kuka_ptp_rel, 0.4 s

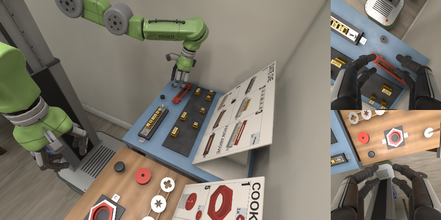R joints 4 -36 78 73 122 148 -139, 425 -210 192, 4 3 -100, -24 -97 -4, 30, tips 18 -23 147, 18 22 146, -18 22 146, -18 -23 147. L joints 18 9 50 33 52 -134 -27, 503 322 94, -21 -11 -97, -51 86 1, 44, tips 18 30 147, 18 -30 147, -18 -30 147, -18 30 147. Torso joints 838. Base. Camera 726 -284 566, -29 63 -72, 90 44 2

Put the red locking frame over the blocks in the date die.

R: PTP_REL {A1 0.02, A2 0.06, A3 -0.02, A4 -0.06, A5 0.01, A6 -0.01, A7 -0.01}
R: GRIP(29.9)
L: PTP_REL {A1 2.36, A2 -2.34, A3 0.38, A4 2.23, A5 -8.29, A6 13.57, A7 19.94}
L: GRIP(43.7)
